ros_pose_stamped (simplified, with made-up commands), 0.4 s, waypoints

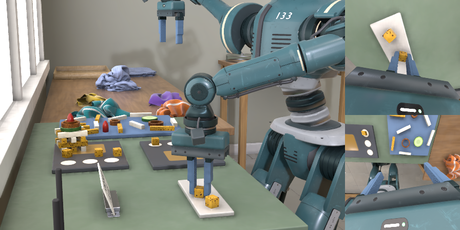R 285 -304 304, 0 0 -100, 0 -100 0, 110. L 517 298 28, -1 0 -100, 69 -73 -1, 20. Base. Camera 999 1126 382, -44 -87 -20, -89 45 0
right_pose: {position: {x: 0.2846, y: -0.3041, z: 0.3036}, orientation: {x: -1.000, y: 0.001, z: 0.000, w: 0.000}}
right_gripper: {position: 0.1100}
left_pose: {position: {x: 0.5169, y: 0.2979, z: 0.0277}, orientation: {x: -0.929, y: -0.370, z: 0.002, w: 0.003}}
left_gripper: {position: 0.0201}
base: {forward: 0.0000, left: 0.0000, turn_left: 0.000}

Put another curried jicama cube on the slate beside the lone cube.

left_pose: {position: {x: 0.5166, y: 0.2963, z: 0.0442}, orientation: {x: -0.929, y: -0.370, z: 0.002, w: 0.003}}
left_gripper: {position: 0.0170}
base: {forward: -0.0001, left: 0.0002, turn_left: 0.000}
